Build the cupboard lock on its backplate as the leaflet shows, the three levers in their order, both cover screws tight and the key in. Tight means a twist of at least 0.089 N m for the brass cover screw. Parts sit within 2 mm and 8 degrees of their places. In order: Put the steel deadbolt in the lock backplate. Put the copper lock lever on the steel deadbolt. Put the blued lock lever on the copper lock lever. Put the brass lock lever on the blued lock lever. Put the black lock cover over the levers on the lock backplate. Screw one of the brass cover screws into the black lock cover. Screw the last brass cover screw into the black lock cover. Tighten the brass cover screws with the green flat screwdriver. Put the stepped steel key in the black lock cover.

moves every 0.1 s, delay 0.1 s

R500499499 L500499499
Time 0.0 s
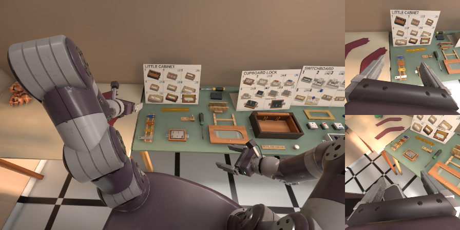C554 R559662313442566549564500577094e578559268 L452642370517566574596505474094e455541301

B501499503
B503497511
B506494523
B510491534
B513488545
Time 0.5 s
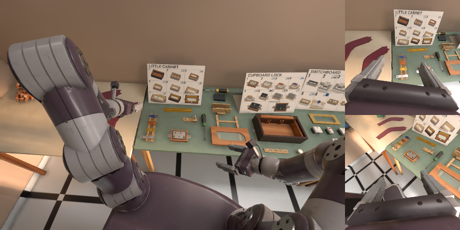C554 R559662313442566549564499577094e579559268 L452642371517566574596505474094e456541302

B516485554
B518483562
R501500500 B520482568
B522481574
B523480578
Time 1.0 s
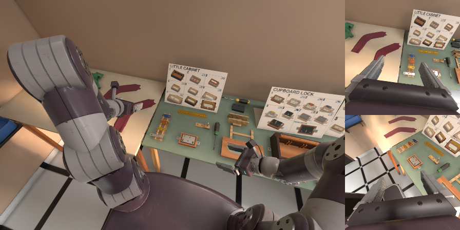C554 R559662313442566549564499577094e578559268 L452642371517566574596505474094e455541301

B523480580
B523480580
B523480577
B522480574
B520482569
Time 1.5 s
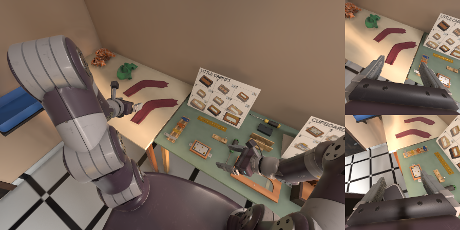C554 R559662313442566549564500577094e578559268 L452642370517566574596505474094e455541301

B518484562
B515486554
B512488544
B510491534
B507493523
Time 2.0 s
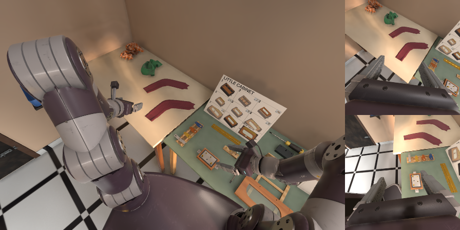C554 R559662313442566549564500577094e577559267 L452642370517566573596505474094e455541301

B503497511
hold
hold
hold
hold
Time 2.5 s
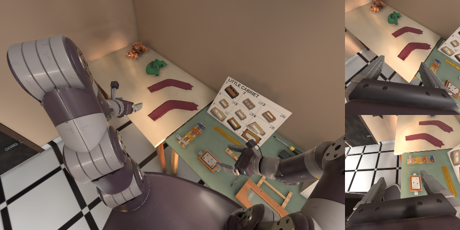C554 R559662313442566549564499577094e578559268 L452642370517566574596505474094e455541301

hold
R501501500 L501500500
R500506499e500506500 L500505499e500506500
R500514499e500514500 L500514499e500515500
R500521499e500521500 L500522499e499522501
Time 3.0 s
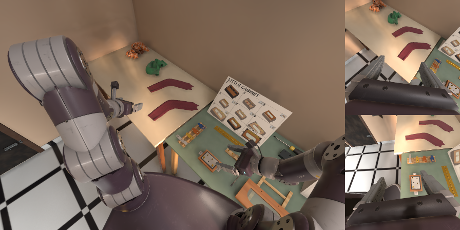C554 R559662313442566549564500577094e578560268 L452642370517566574596505474094e455541301

R500525499e501525501 L500525499e498524503
R500525500e502525502 L500525499e498524503
R500523500e501523501 L500523499e499523501
R500519499e499520499 L500519499e501521498
R500512499e497515496 L500512499e503516494
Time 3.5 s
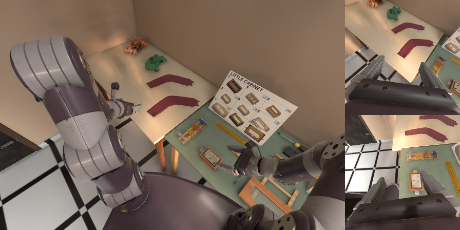C554 R559663313442566549564500577094e578560268 L452643370517566573596505474094e454542302

R500505499
hold
hold
hold
hold
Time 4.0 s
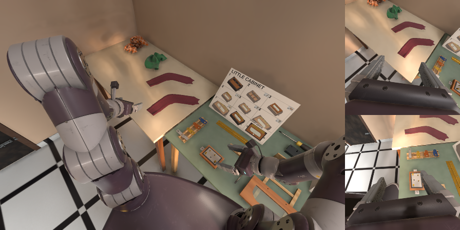C554 R559662313442566549564500577094e578559268 L452642370517566574596505474094e455541301

R496503504499500499460
R491508511498501498460e499502515 Le500500499
R486515520497502497460e496505526
R481520527496502496474e490511530
R476524532496502495500e482514531
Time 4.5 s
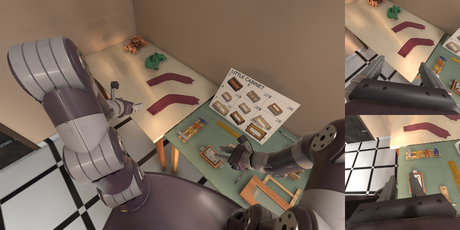C554 R553668321446570546565501576028e575562277 L452642370516566574596505474094e455541301

R475525535495503495500e476518527 Le501501500
R475525535495504495500
R474525535496504494500
R474525535496503494500
R474525536496503494500
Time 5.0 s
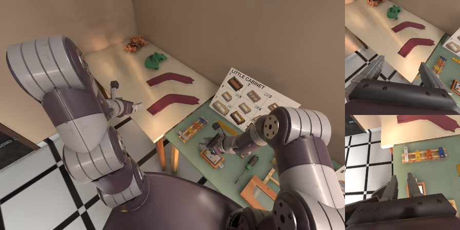C554 R538682341455579541569501572028e562572292 L452641370516566574596505474094e455541301

R475525536496504494500
R475524536496504495500
R476524534496503495500
R478524531497503495500 L501499499
R484524523498503496500
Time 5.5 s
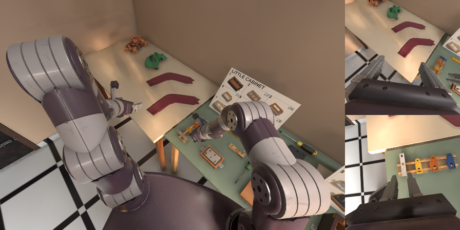C554 R525696359465586536573501568028e549585307 L452641370516566573596505474094e455541300

R490521514499502497500
R496516507
R499512503
R500508501
R500505500
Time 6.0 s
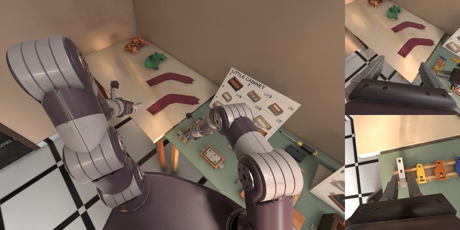C554 R522705363468588535574500567028e546593311 L452641370517566573596505474094e455541300

hold
R501500499
hold
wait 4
R501499498
hold
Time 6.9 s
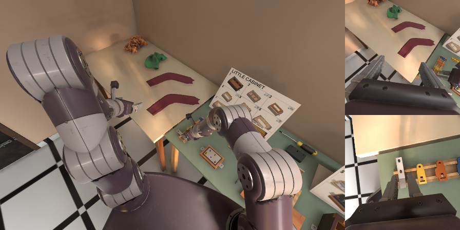C554 R522706363468588536574500567028e546594311 L452641370517566573596505474094e455541300

hold
hold
R498504499
R496508499
R496510499
R499509498
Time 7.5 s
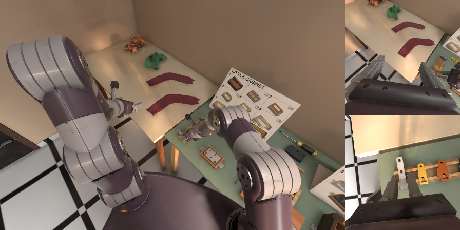C554 R521708363468588536574500567028e545597311 L452641370517566573596505474094e455541300

R500506498
R501504499
R500501500501500501500
hold
hold
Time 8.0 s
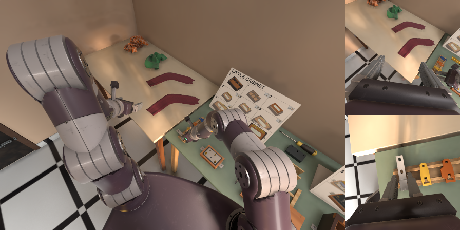C554 R521711363467587536574500567028e545599311 L452641370517566573596505474094e455541300

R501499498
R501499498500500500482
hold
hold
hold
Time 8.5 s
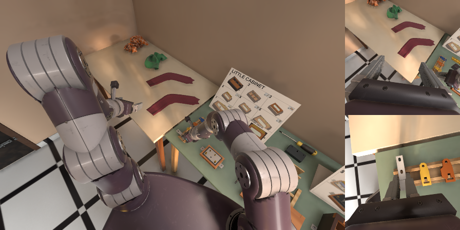C554 R521711363467587536574500567019e545599311 L452641370517566573596505474094e455541300

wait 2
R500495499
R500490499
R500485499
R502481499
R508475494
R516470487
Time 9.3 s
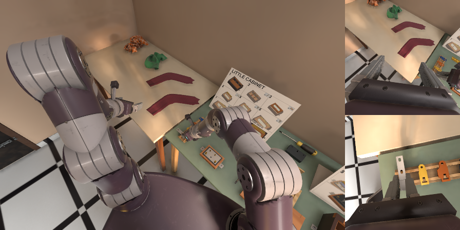C554 R521704363467587536574500567021e546591309 L452641370517566573596505474094e455541300

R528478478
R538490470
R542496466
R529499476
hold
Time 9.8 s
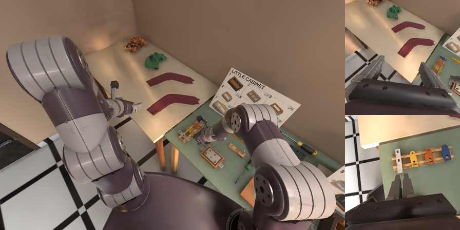C554 R538696350467587537574500567010e557582302 L452641370517566573596505474094e455541301

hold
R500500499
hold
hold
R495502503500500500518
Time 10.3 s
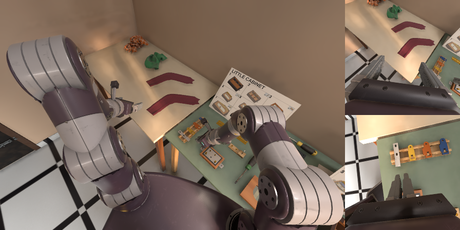C554 R539696350467587536574500567010e558583302 L452641370517566573596505474094e455541300

R488506508500501500500
R482510513
R479512516501501501500
R478512517
R479511516501501500500
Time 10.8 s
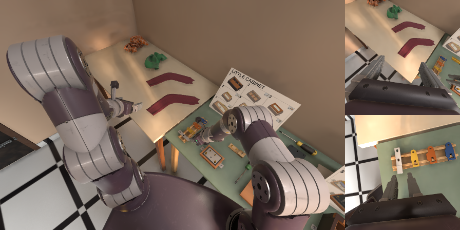C554 R531702356467587537575501566028e551590306 L452641370516566573596505474094e455541300

R484508513501502500500
R489505508
R494502505
R496501502
hold
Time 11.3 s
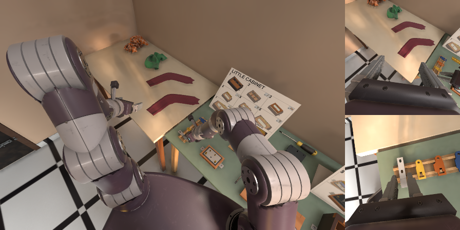C554 R524705361468587538576500565028e547594309 L452641370517566573596505474094e455541300

R500499500
hold
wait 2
R500504500
R500509500
R500511499
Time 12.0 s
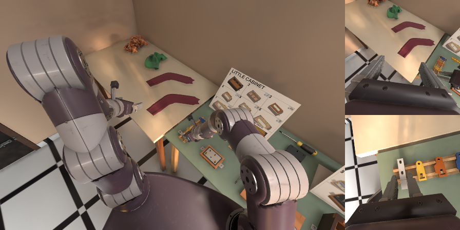C554 R523707362468587538576500565028e547596309 L452641370517566573596505474094e455541300

R501509499
R501506498
R501503498
R500501499
hold
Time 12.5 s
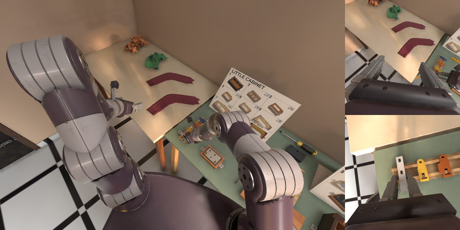C554 R523711362468587538576500565028e547599309 L452641370517566573596505474094e455541300

hold
R501499499501500500482
hold
hold
hold
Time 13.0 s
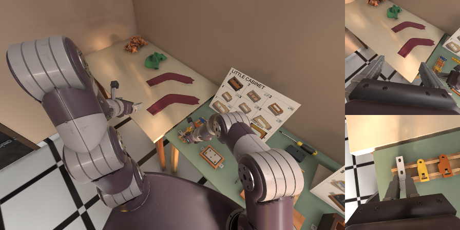C554 R523711362468587538576500565019e547600309 L452641370517566573596505474094e455541300

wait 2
R500495499
R500490499
R501486498
R502482498
R506475495
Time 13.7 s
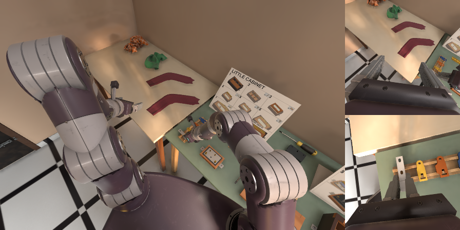C554 R523706362468586539576499565019e547595308 L452641370517566573596505474094e455541300

R512470490
R524477480499499500500
R536488471
R542495467500499501500
R543497465
